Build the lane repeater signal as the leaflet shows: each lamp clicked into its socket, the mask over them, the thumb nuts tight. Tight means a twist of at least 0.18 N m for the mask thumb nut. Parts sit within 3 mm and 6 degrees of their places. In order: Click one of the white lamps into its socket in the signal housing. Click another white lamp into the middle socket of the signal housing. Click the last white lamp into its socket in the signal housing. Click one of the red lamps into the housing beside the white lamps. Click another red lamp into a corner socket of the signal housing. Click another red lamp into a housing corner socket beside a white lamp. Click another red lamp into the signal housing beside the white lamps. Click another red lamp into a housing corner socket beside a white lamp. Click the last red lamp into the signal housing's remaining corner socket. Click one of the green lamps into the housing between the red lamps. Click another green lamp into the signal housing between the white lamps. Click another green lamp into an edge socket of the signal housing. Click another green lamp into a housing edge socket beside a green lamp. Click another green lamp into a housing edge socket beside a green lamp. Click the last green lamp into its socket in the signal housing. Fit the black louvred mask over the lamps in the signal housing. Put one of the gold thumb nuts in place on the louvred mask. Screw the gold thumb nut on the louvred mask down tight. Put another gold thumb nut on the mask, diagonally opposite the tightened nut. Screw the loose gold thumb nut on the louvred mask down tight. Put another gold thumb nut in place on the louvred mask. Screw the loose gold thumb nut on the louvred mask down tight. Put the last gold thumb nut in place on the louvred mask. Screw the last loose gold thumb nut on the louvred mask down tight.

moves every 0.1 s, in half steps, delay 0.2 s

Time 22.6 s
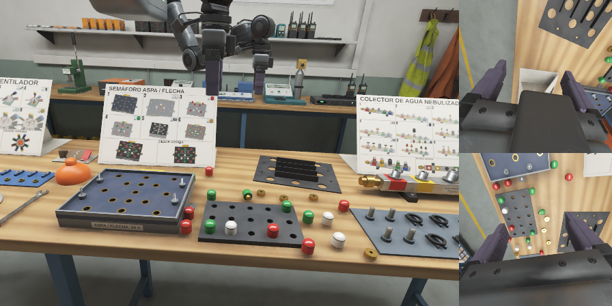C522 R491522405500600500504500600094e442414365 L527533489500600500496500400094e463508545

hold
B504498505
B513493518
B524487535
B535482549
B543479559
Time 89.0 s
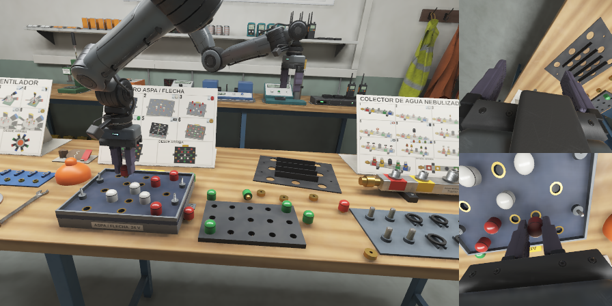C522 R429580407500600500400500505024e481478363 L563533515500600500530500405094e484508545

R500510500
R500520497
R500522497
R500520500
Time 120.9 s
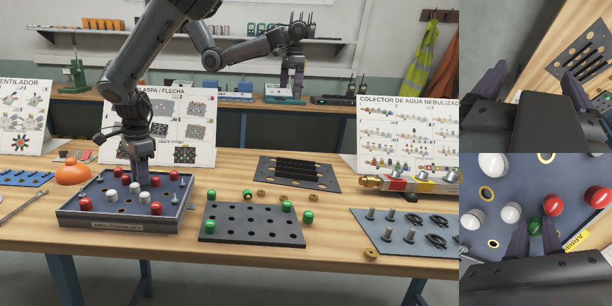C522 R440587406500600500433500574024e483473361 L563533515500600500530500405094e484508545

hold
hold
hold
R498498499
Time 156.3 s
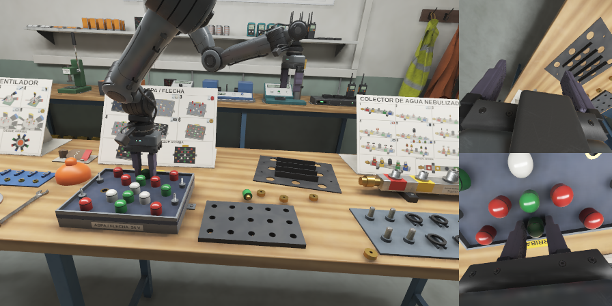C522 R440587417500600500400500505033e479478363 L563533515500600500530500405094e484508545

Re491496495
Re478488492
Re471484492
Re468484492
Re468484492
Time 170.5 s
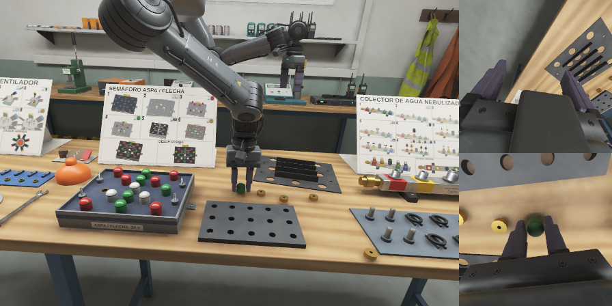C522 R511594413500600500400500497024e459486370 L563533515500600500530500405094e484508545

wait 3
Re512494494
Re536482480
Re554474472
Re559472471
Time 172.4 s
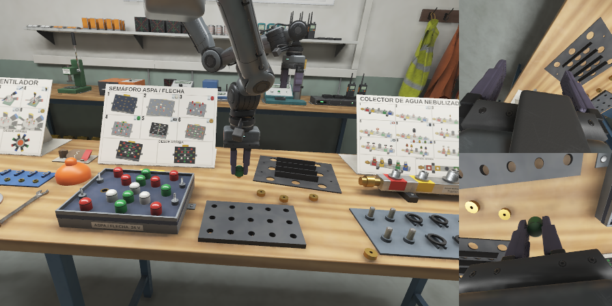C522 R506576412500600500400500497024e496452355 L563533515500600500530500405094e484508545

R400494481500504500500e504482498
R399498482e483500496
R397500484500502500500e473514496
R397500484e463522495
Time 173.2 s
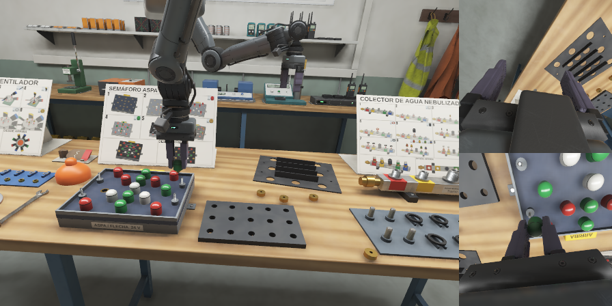C522 R461574404500600500400500501024e489452354 L563533515500600500530500405094e484508545

R399500482e442530505
R397502484500502500500e442532508
R402506485500504500500e446534510
R413512486e446532513
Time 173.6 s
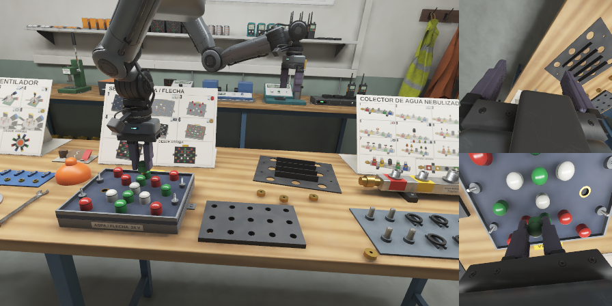C522 R438574401500600500400500503024e476459355 L563533515500600500530500405094e484508545

R430520488
R451530491
R473528496
R491514498
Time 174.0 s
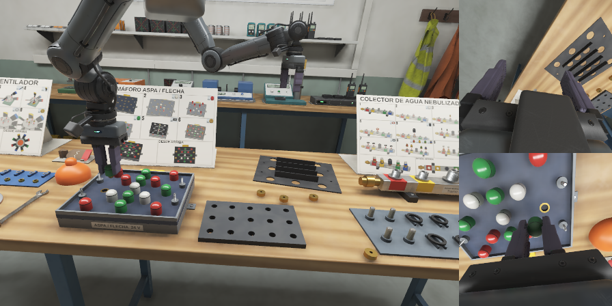C522 R421577398500600500400500505024e466465358 L563533515500600500530500405094e484508545

hold
R501500498
hold
R500504500
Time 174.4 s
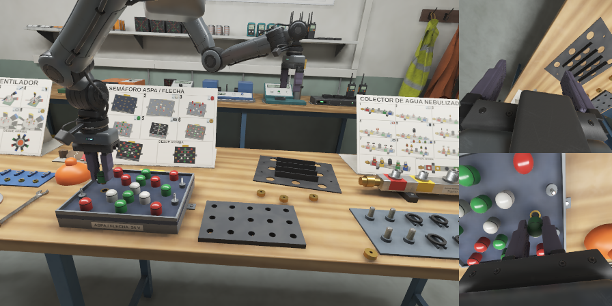C522 R418580397500600500400500505024e465466358 L563533515500600500530500405094e484508545

R500514500
R500522500500502500500
R500522500
R500520500
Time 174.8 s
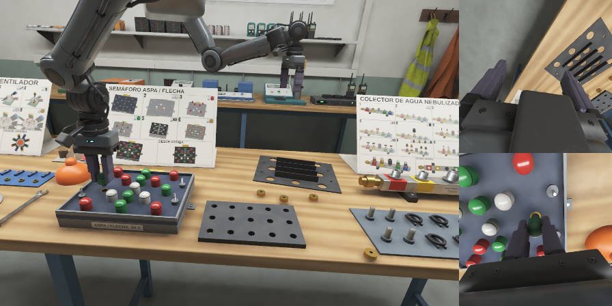C522 R418583397500600500400500505024e464468359 L563533515500600500530500405094e484508545

R501518498
R500516500
R499518502
R500514500
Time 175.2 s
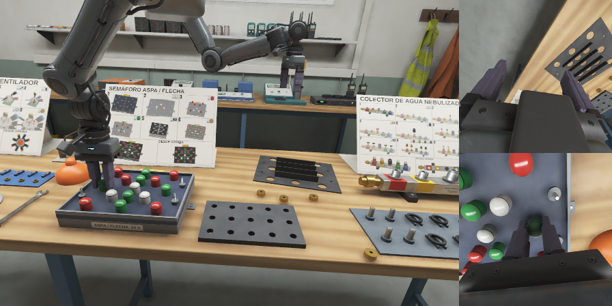C522 R418587397500600500400500506024e463470360 L563533515500600500530500405094e484508545

hold
R500510500
R500502500
R500498500
R500496500
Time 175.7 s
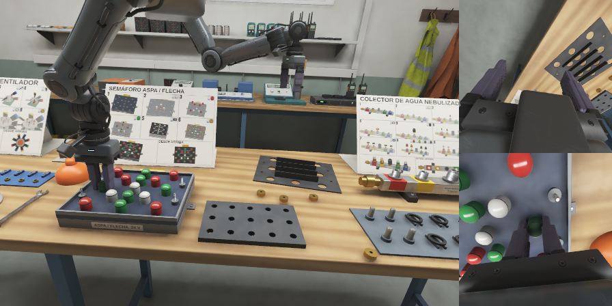C522 R418587397500600500400500506024e463470360 L563533515500600500530500405094e484508545

hold
hold
R499496502500500500515
R500496500500500500507
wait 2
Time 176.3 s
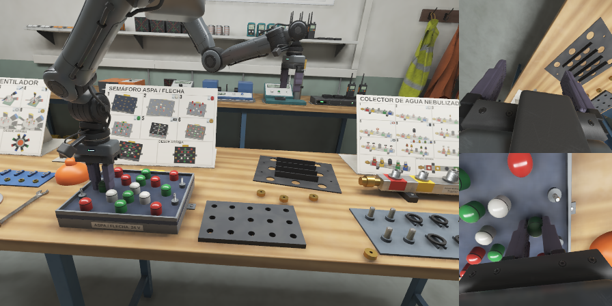C522 R418587397500600500400500505024e463470360 L563533515500600500530500405094e484508545

R500490500
R500468500
R512450504500498500500
R536446513500494500500
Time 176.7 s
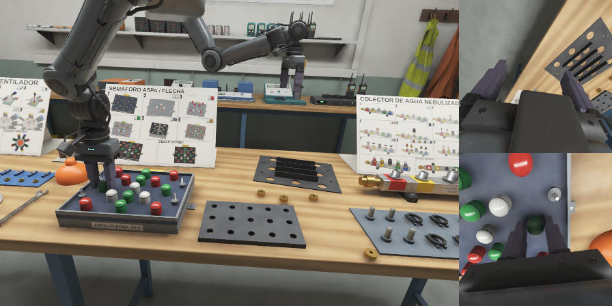C522 R418585397500600500400500506031e464468359 L563533515500600500530500405094e484508545

R561456523500486500529
R580474531500476500500
R592490536500472500500
R598498538500472500500
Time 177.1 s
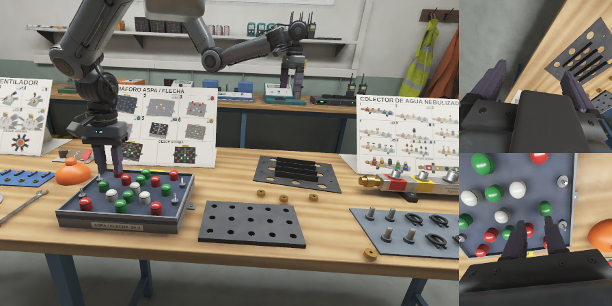C522 R428574401500600500400500497031e473462356 L563533515500600500530500405094e484508545

R598500538500472500500
R596500537500474500500
R598500538501474498500
R598502538501472498500
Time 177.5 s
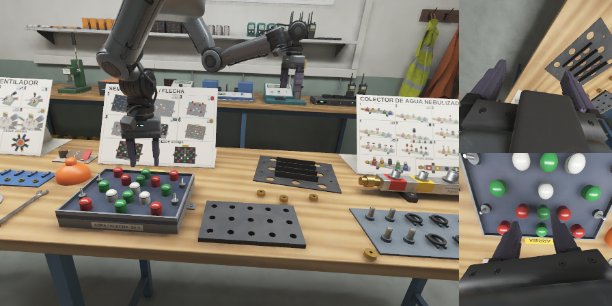C522 R449574409499600500403499476060e484459355 L563533515500600500530500405094e484508545

R597502539500474500500
R597500539500474500500
R598500538502474501500
R596500537502474501500
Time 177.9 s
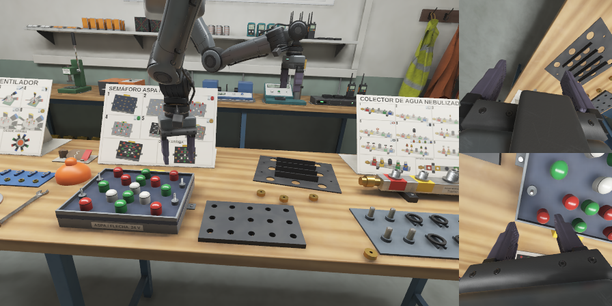C522 R471574418500600500410500457060e493458356 L563533515500600500530500405094e484508545

R596500537499472502500
R595502538499472502500
R596502537500474500500
R595500535499474502500
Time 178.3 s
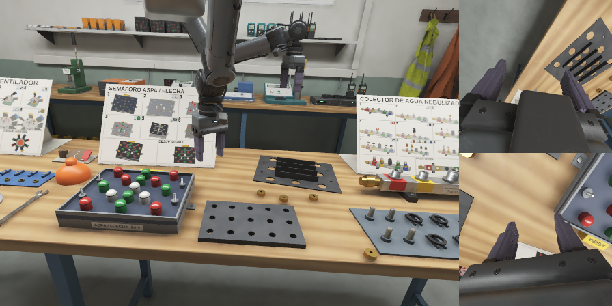C522 R493574426500600500421500439060e499462359 L563533515500600500530500405094e484508545

R595500535499472502500e532554536
R595500538499472502500
R596502537499474502500
R595502538500474500500
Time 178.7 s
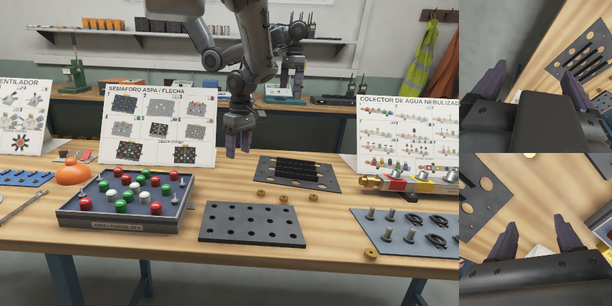C522 R514574434500600500435500424060e506474366 L563533515500600500530500405094e484508545

R595500538500472500500
R596500537500472500500
R598500538500474500500e554524554
R595502538500474500500e564510554
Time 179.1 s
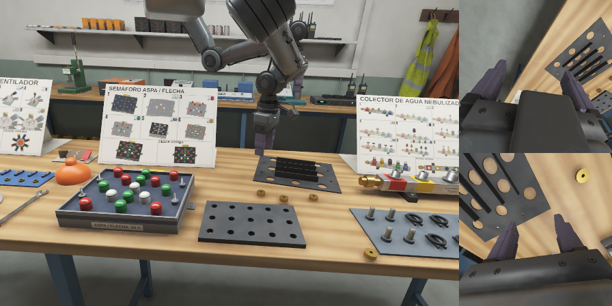C522 R536574442500600500452500412060e515483377 L563533515500600500530500405094e484508545

R592508536500472500500e565498553
R581516530500476500500e552500550
R562526522500482500500e532508544
R536540513
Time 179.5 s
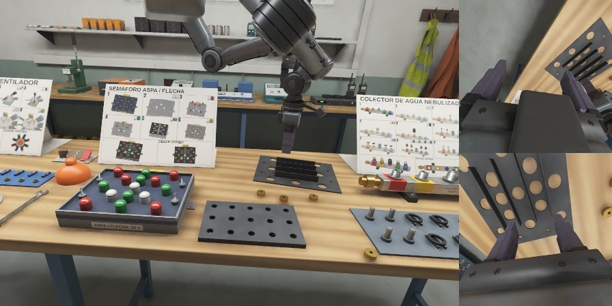C522 R559576451499600500473500404060e528484388 L563533515500600500530500405094e484508545

R515538507
hold
R500504500500500497500
hold
